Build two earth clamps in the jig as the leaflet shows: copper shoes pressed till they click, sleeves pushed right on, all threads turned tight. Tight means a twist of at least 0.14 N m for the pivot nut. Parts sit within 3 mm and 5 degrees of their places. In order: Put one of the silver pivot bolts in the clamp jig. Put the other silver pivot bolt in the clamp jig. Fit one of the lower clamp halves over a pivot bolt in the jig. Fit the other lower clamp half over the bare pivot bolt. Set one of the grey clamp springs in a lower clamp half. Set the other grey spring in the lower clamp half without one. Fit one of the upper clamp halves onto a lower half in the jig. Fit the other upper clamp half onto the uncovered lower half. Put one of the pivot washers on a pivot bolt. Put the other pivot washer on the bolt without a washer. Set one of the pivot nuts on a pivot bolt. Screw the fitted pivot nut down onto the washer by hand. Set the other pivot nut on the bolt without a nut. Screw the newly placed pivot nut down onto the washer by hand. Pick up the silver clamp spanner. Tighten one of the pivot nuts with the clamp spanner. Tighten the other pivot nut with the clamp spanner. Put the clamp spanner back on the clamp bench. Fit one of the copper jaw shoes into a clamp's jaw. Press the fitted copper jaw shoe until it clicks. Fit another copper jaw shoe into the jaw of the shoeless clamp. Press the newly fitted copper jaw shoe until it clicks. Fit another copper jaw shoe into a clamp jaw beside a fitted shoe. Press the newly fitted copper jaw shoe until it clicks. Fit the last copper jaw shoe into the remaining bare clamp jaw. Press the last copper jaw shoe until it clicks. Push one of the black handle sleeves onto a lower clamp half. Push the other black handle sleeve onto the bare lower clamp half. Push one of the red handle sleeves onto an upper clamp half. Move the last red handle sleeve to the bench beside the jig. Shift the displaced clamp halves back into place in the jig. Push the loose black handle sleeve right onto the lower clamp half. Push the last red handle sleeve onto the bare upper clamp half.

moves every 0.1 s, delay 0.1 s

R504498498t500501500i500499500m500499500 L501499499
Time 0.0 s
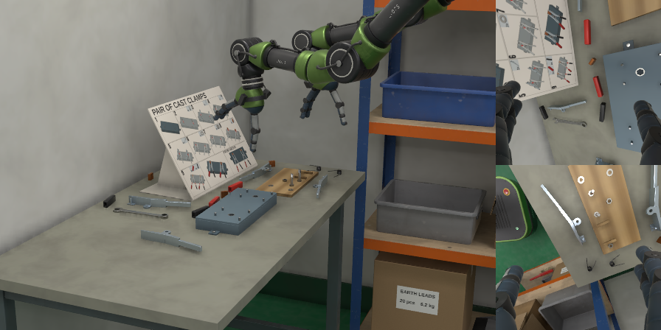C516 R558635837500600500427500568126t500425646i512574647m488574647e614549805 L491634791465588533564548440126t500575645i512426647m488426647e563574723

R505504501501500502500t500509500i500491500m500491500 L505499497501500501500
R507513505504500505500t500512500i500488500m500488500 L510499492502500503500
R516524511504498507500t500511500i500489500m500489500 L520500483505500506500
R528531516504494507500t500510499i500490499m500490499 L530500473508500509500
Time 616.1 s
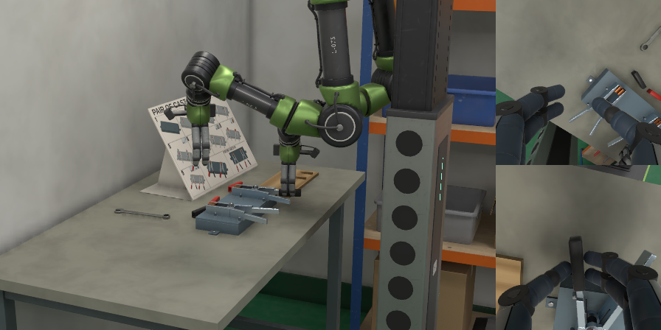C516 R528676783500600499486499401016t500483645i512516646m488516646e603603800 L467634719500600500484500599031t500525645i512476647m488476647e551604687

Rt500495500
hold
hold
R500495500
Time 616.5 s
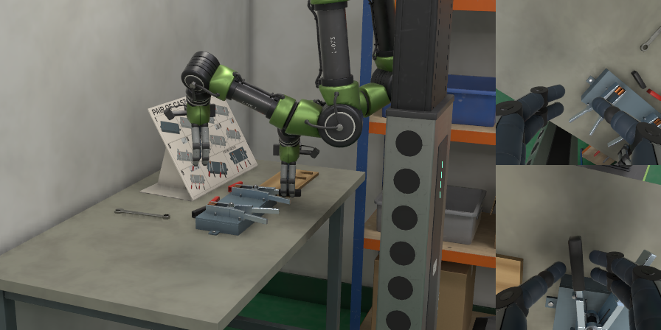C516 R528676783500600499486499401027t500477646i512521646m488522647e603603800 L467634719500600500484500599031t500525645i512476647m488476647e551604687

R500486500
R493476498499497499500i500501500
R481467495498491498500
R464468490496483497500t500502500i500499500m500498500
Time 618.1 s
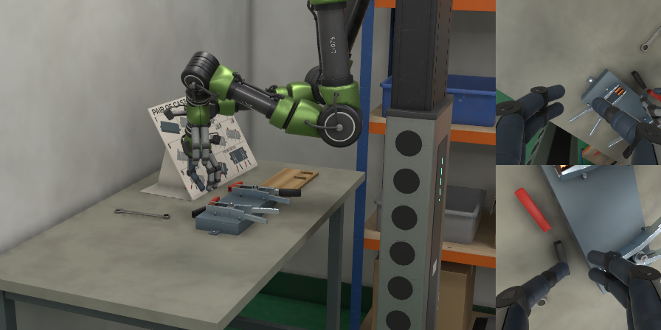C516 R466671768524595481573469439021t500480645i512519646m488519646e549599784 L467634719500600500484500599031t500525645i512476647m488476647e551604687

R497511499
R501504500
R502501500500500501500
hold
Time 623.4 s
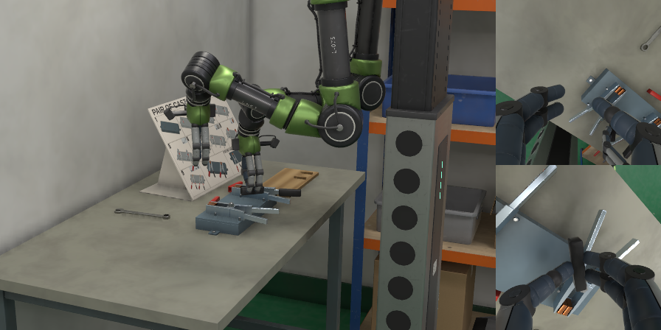C516 R507664750504597475519475405008t500487644i512513646m488513646e583605791 L467634719500600500484500599031t500525645i512476647m488476647e551604687

R568516476500532498500
R555526480502527497500
R535530487502518496500
R519527493
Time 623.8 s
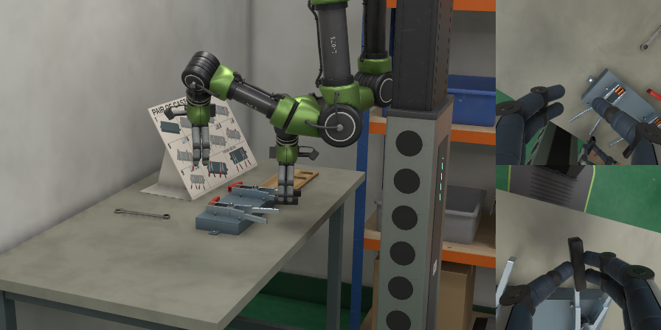C516 R527672742497597477485477404008t500487644i512513646m488513645e589605797 L468634719500600500484500599031t500525645i512476647m488476647e551604687

R507518497
R503509499500501499500
hold
R501500500
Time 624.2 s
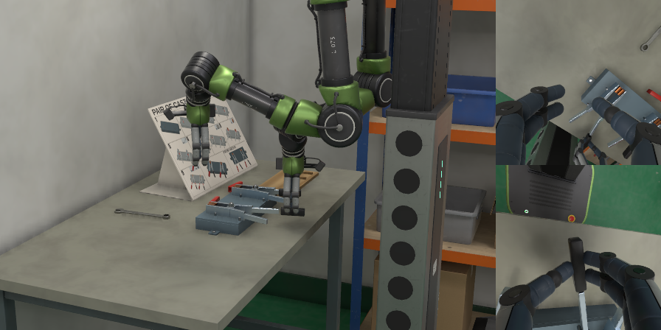C516 R528676742498597477483477404008t500487644i512513646m488513645e588605797 L467634719500600500484500599031t500525645i512476647m488476647e551604687

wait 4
R500500500
hold
hold
R499500500
R498500500499499500500
R498500500
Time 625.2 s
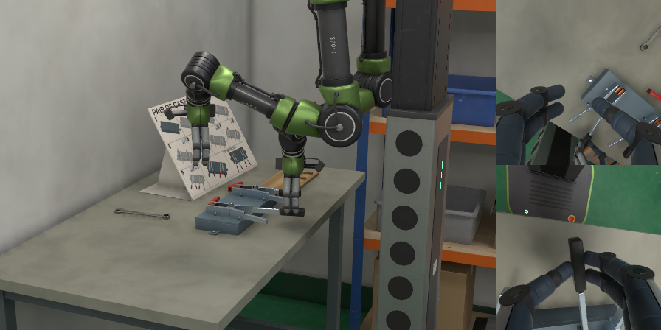C516 R527676742498597477484477404008t500487644i512513646m488513645e588605796 L467634719500600500484500599031t500525645i512476647m488476647e551604687

R498500501
R498500501
R498500501
R497500500
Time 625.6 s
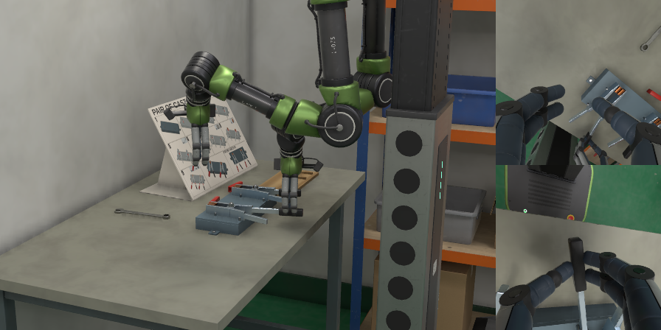C516 R526676742498597476484476404008t500487644i512513646m488513645e588605796 L467634719500600500484500599031t500525645i512476647m488476647e551604687

R497500501
hold
R499500500
hold
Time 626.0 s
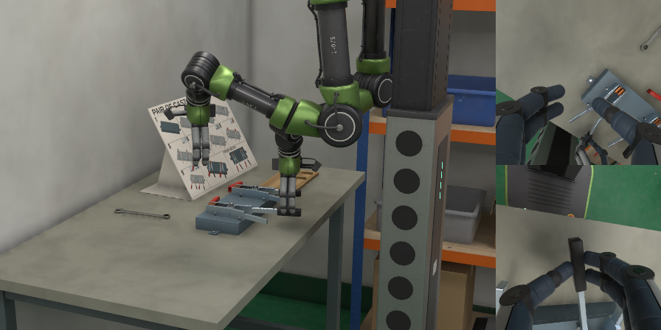C516 R525676742498597476484476404008t500487644i512513646m488513645e587605795 L467634719500600500484500599031t500525645i512476647m488476647e551604687

hold
hold
R497499501
R492499501
R484499502500501500500t500517492i500485494
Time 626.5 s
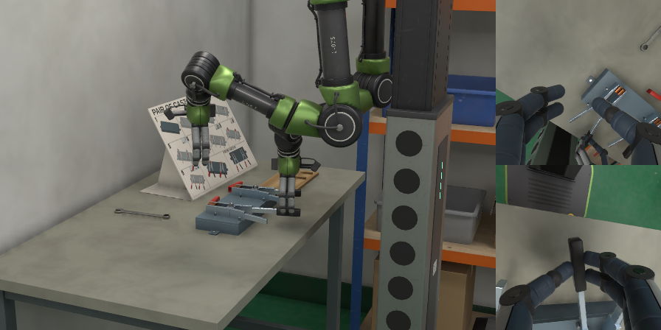C516 R524676743498597476484476404008t500487644i512513646m488513645e587605795 L467634719500600500484500599031t500525645i512476647m488476647e551604687

R477500503
R473500504
R472500504500501500500
R477500503
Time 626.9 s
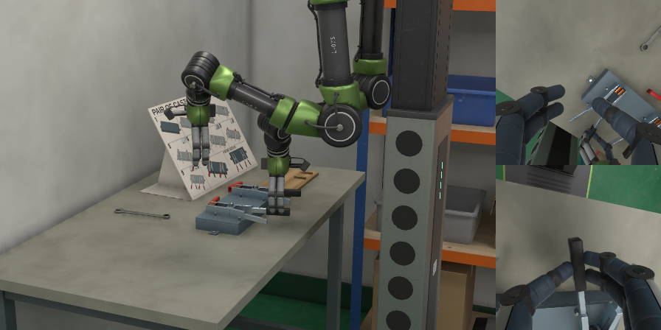C516 R516676744498597476483476404008t500487644i512513646m488513645e583605791 L467634719500600500484500599031t500525645i512476647m488476647e551604687

R483500502
R490500501
R494500500
hold
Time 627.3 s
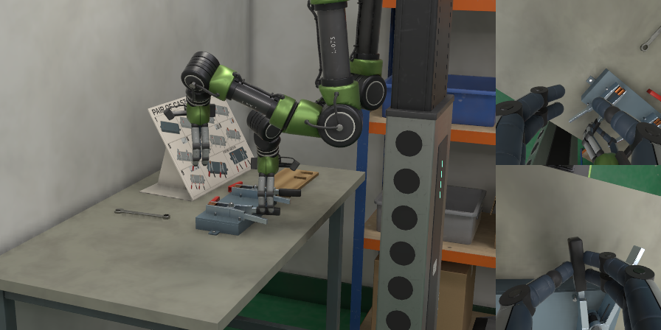C516 R512676745499597476483476404008t500487644i512513646m488513645e580605789 L468634719500600500484500599031t500525645i512476647m488476647e551604687

hold
hold
hold
Rt500509496i500492497m500492497
Rt500499500i500499500m500499500
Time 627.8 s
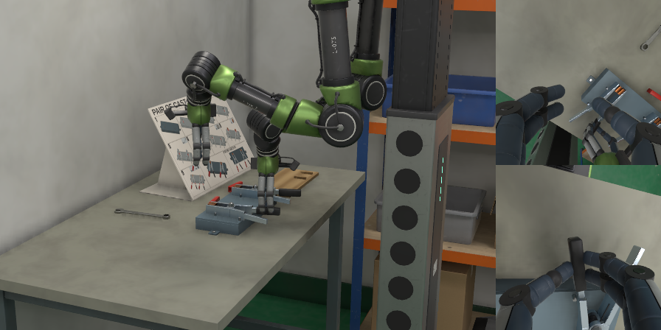C516 R511676745499597476483476404009t500486644i512513646m488513645e580605789 L468634719500600500484500599031t500525645i512476647m488476647e551604687

Rt500499500i500502500m500501500
Rt500498500i500503500m500503500
Rt500497500i500504500m500504500
Rt500495500i500506500m500506500
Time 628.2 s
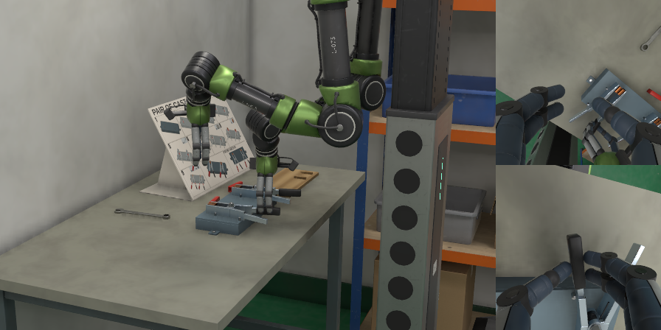C516 R510676744498597476483476404016t500483645i512516646m488516646e579605789 L467634719500600500484500599031t500525645i512476647m488476647e551604687

Rt500493501i500506501m500506501
R502499500t500495501
hold
Rm500502500
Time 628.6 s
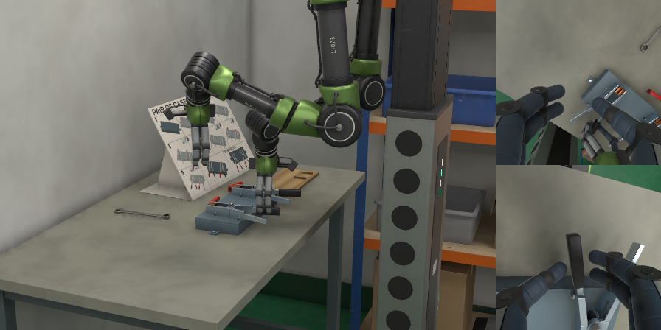C516 R510676744498597476483476404026t500477645i512521647m488521646e579605789 L467634719500600500484500599031t500525645i512476647m488476647e551604687

R501494501i500501500
R500484501500499500500
R494475507500493500500
R485472518501482500500
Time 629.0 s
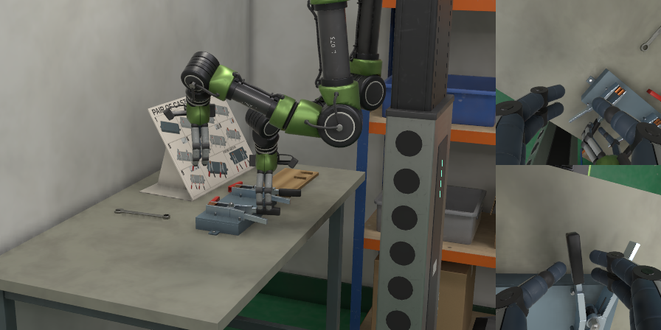C516 R510672745499597476485476404027t500477645i512522647m488522646e580605789 L467634719500600500484500599031t500525645i512476647m488476647e551604687

R473476531502470500500t500502500i500498500m500499500
R463485542502459500500t500509497i500493498m500494498
R457493549501452499500t500502500i500498500m500499500
R454498553500448499500t500509497i500493498m500493498
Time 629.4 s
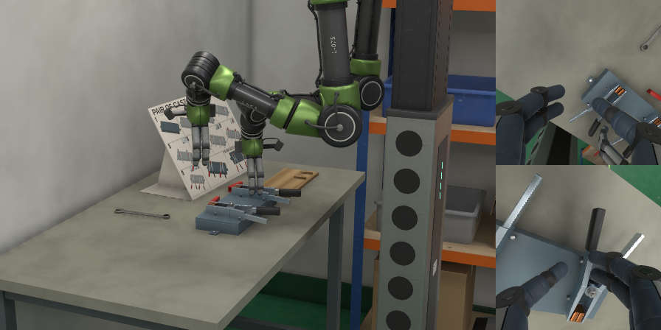C516 R499666757509597478525477406019t500482644i512518646m488519645e577605788 L467634719500600500484500599031t500525645i512476647m488476647e551604687

R452500555499446498500t500497501i500501501m500500501
R452500555497446498500
R454504553495449498500i500503501
R457512549494453498500t500498501
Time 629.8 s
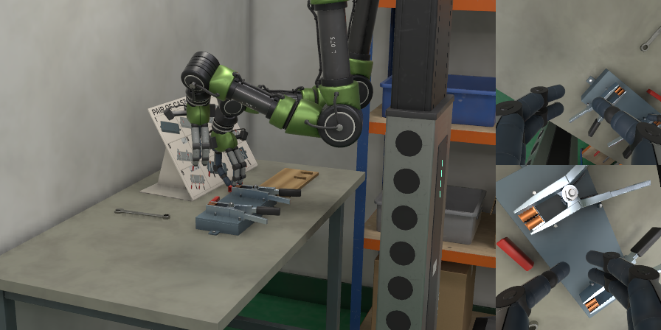C516 R482666778526595486578470445021t500480645i512518646m488519646e568604788 L467634719500600500484500599031t500525645i512476647m488476647e551604687

R466519539495463498500
R478522525497476499500
R489519513498487500500
hold
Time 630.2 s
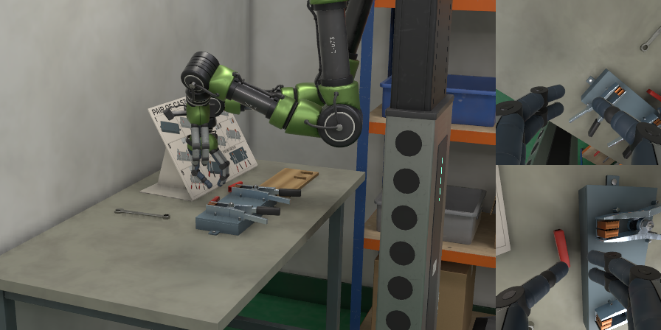C516 R475673787532594490589467469022t500480645i512519647m488519646e559603790 L467634719500600500484500599031t500525645i512476647m488476647e551604687

hold
hold
hold
R501500500
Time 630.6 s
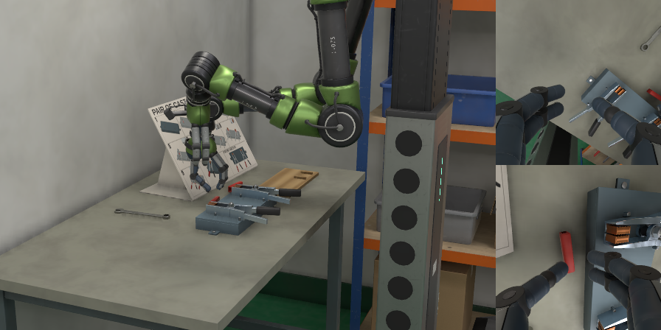C516 R474674787531594490590467471022t500480645i512519647m488519646e558602790 L467634719500600500484500599031t500525645i512476647m488476647e551604687

R501501500
R501505501
R501510502
R500516502
R500519502500500501500
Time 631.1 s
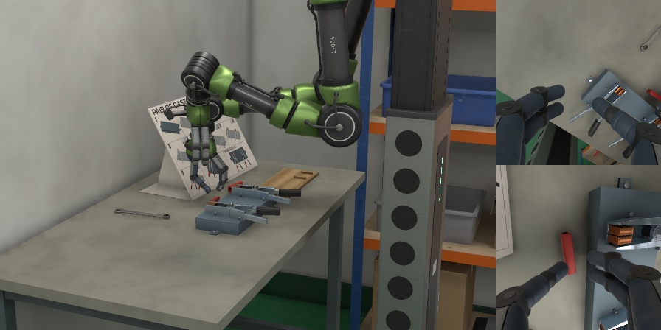C516 R474676788531594490590467471022t500480645i512519647m488519646e558602790 L467634719500600500484500599031t500525645i512476647m488476647e551604687

R500519501
R500517501
R500513500
R501509500
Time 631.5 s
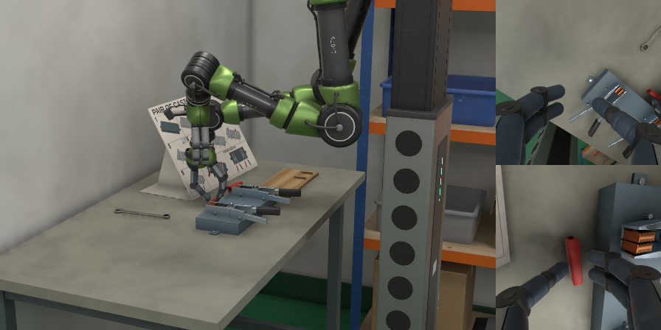C516 R474682788531595490590468471022t500480645i512519647m488519646e556602790 L467634719500600500484500599031t500525645i512476647m488476647e551604687

R501505500
hold
hold
Rt500504500i500496500m500496500
Ri500495500
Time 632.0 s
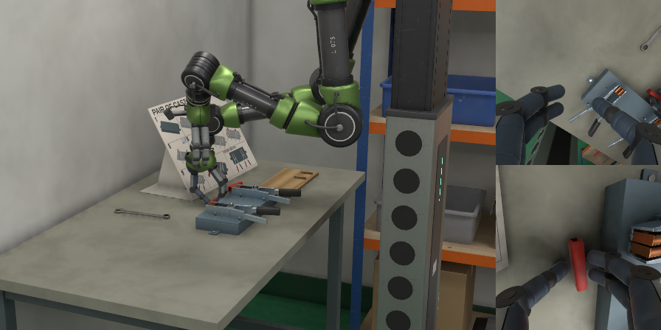C516 R474684788530595490590468471021t500480645i512519647m488519646e556602790 L467634719500600500484500599031t500525645i512476647m488476647e551604687

Rt500504500m500495500
Rt500504500i500495500m500495500
Rt500504500i500495500m500495500
Rt500501500i500499500m500499500
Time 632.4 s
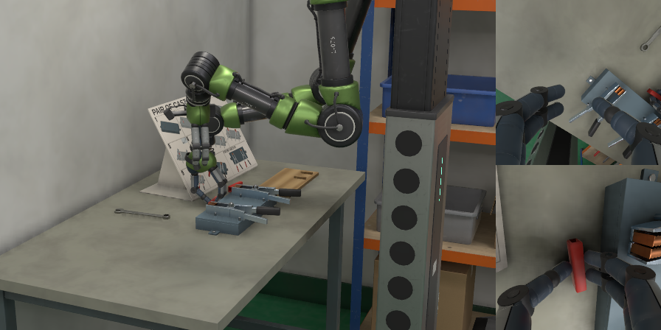C516 R474684788531595490590468471012t500485646i512514647m488514647e556602790 L467634719500600500484500599031t500525645i512476647m488476647e551604687

Rt500508496i500494497m500494497
Rt500515492i500488494m500488494
R501499500t500520490i500484493m500484493
R501496500
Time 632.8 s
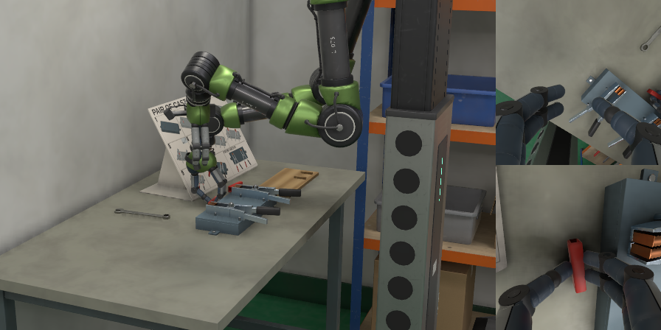C516 R474684788531595490590468471009t500486644i512512646m488512646e556602790 L467634719500600500484500599031t500525645i512476647m488476647e551604687

R501493500m500486494
R501488500
R501483500
R501482500
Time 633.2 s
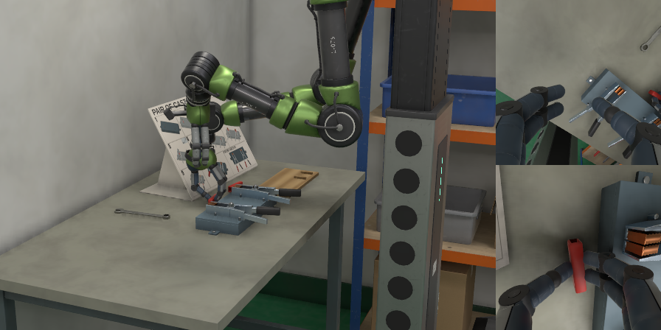C516 R474680788530595490590468471009t500486644i512512646m488512646e557602790 L467634719500600500484500599031t500525645i512476647m488476647e551604687

R501483500
R501489500
hold
hold
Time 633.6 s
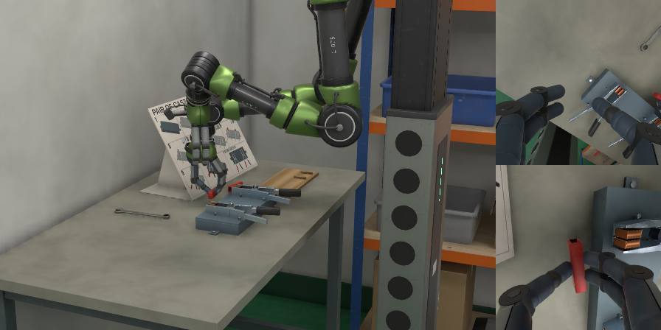C516 R474677788530595490590468471009t500486644i512512646m488512646e558602790 L467634719500600500484500599031t500525645i512476647m488476647e551604687

hold
R503489498501507501500
R507479496503514503500
R512469493506525505500
R517466491508535505500
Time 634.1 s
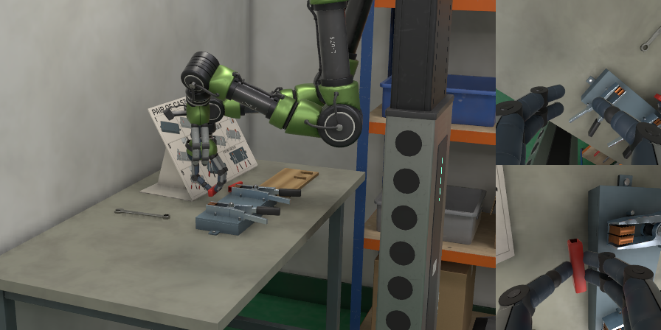C516 R475673787528595489587470462009t500486644i512512646m488512646e562603790 L467634719500600500484500599031t500525645i512476647m488476647e551604687

R520474489508542505500
R521486488507545506500
R520496487505546507500
R520501487503547508500
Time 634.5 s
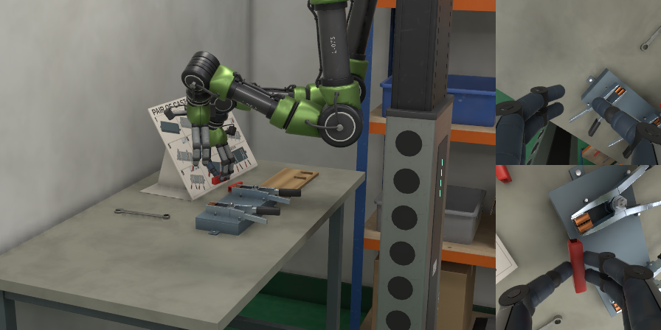C516 R481665783516598487561480423009t500486644i512512646m488512646e570605789 L468634719500600500484500599031t500525645i512476647m488476647e551604687

R520502487501548508500
R521503487499548508500
R522503486497548508500
R521503486495548508500
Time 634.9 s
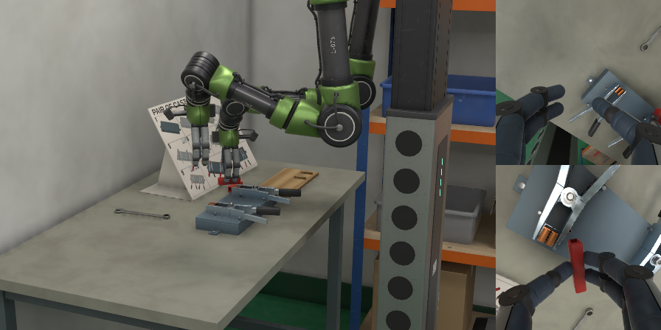C516 R488666778495599484505485401009t500486644i512512646m488512646e576605789 L467634719500600500484500599031t500525645i512476647m488476647e551604687

R521503486493548508500
R520503486492548507500
R521503485490548506500
R520502485489548505500
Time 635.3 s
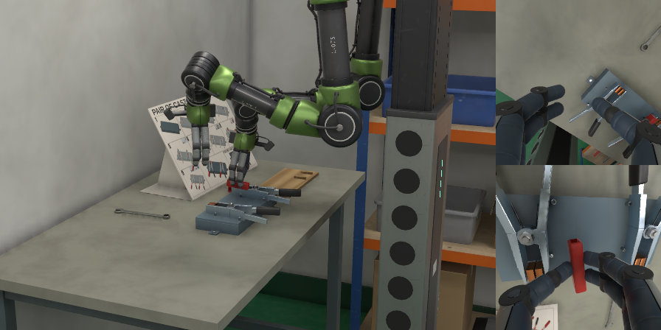C516 R494667773479596484459476412009t500486644i512512646m488512646e582605791 L467634719500600500484500599031t500525645i512476647m488476647e551604687

R521501485488548503500
R521500485487547502500
R521500486487547499500
R520499486487547497500
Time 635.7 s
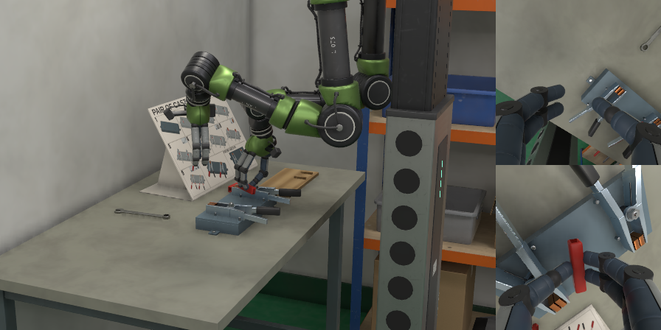C516 R500668768466593486421464451009t500486644i512512646m488512646e588605793 L467634719500600500484500599031t500525645i512476647m488476647e551604687

R520498487487547495500
R520497487488547493500
R521497488490547491500
R521497489492547490500
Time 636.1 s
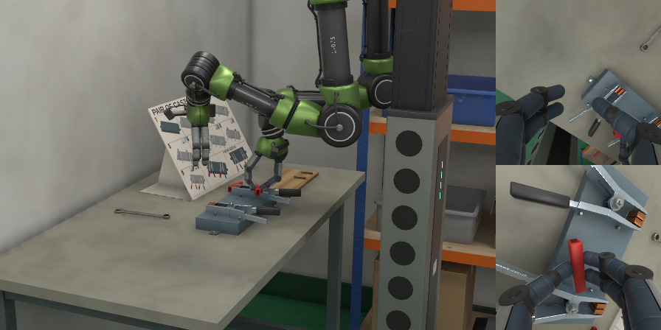C516 R507667763465593492406465506009t500486644i512512646m488512646e592605794 L467634719500600500484500599031t500525645i512476647m488476647e551604687

R521496491493548489500
R522496492495548488500
R522496494496548488500
R522497494498548489500
